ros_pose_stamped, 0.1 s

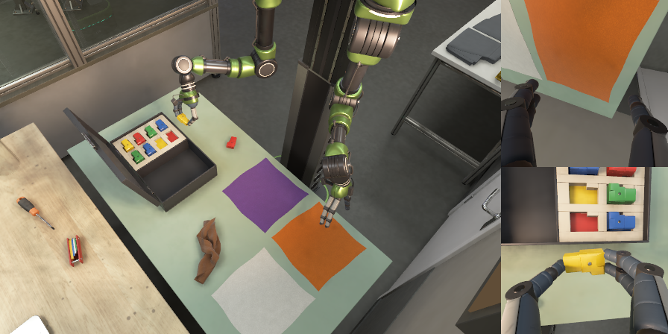R 427 -312 991, 30 -9 -95, 7 -99 11, 52, tips 0 -35 145, 12 34 146, -12 35 146. L 281 427 980, 33 34 -88, -94 6 -33, 126, tips 0 75 145, 12 -74 147, -12 -74 147. Base. Camera 898 581 2084, -39 -39 -83, -74 67 3
right_pose: {position: {x: 0.4267, y: -0.3122, z: 0.9910}, orientation: {x: 0.987, y: 0.042, z: 0.150, w: 0.050}}
right_gripper: {position: 0.0521}
right_thumb: {thumb_x: 0.0000, thumb_y: -0.0347, thumb_z: 0.1449}
right_index: {index_x: 0.0115, index_y: 0.0343, index_z: 0.1464}
right_middle: {middle_x: -0.0115, middle_y: 0.0347, middle_z: 0.1464}
left_pose: {position: {x: 0.2812, y: 0.4268, z: 0.9800}, orientation: {x: -0.685, y: 0.685, z: 0.004, w: 0.247}}
left_gripper: {position: 0.1261}
left_thumb: {thumb_x: 0.0000, thumb_y: 0.0752, thumb_z: 0.1454}
left_index: {index_x: 0.0115, index_y: -0.0741, index_z: 0.1465}
left_middle: {middle_x: -0.0115, middle_y: -0.0741, middle_z: 0.1465}
base: {forward: 0.0000, left: 0.0000, turn_left: 0.000}

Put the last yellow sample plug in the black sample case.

right_pose: {position: {x: 0.4384, y: -0.3140, z: 0.9938}, orientation: {x: 0.968, y: 0.132, z: 0.196, w: 0.083}}
right_gripper: {position: 0.0372}
right_thumb: {thumb_x: 0.0000, thumb_y: -0.0239, thumb_z: 0.1427}
right_index: {index_x: 0.0115, index_y: 0.0253, index_z: 0.1447}
right_middle: {middle_x: -0.0115, middle_y: 0.0257, middle_z: 0.1447}
base: {forward: -0.0001, left: 0.0002, turn_left: 0.000}
